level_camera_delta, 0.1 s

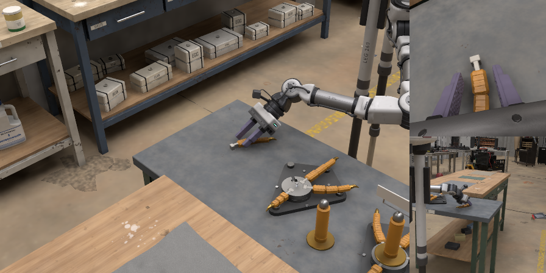R 65 990 1364, -75 59 -30, -38 0 93, 42. Base. Camera 1875, -3 58 81, 100 6 0

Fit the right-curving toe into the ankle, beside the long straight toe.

R496506498500500500500 B500500500
